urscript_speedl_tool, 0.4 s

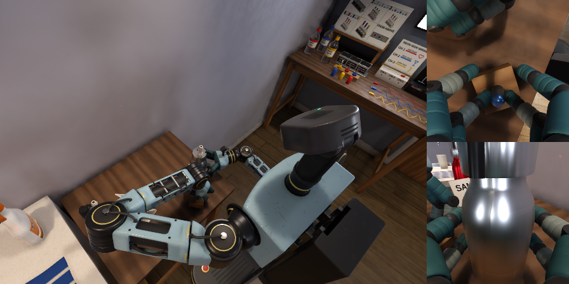R 33 859 560, -95 8 -30, -30 0 95, 66, tips 19 -41 131, 19 42 131, -19 42 131, -19 -41 131. L 44 888 446, 11 97 21, 89 -1 -46, 42, tips 18 29 131, 19 -29 131, -19 -14 132, -19 15 132. Base. Camera 951, 9 77 63, 99 -11 0

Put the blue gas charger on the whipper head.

speedl(in_tool([0.000, 0.000, 0.000, 0.00, 0.00, 0.00]), a=5) # right
rq_move(137) # right
set_thumb([0.000, 0.000, 0.000]) # right
set_index([0.000, 0.000, 0.000]) # right
set_middle([0.000, 0.000, 0.000]) # right
set_ring([0.000, 0.000, 0.000]) # right
speedl(in_tool([0.014, 0.000, -0.051, 0.00, 0.00, 0.00]), a=5) # left
rq_move(158) # left
set_thumb([0.000, 0.000, 0.000]) # left
set_index([0.000, 0.000, 0.000]) # left
set_middle([0.000, 0.000, 0.000]) # left
set_ring([0.000, 0.000, 0.000]) # left
set_base([0.000, 0.000, 0.000])
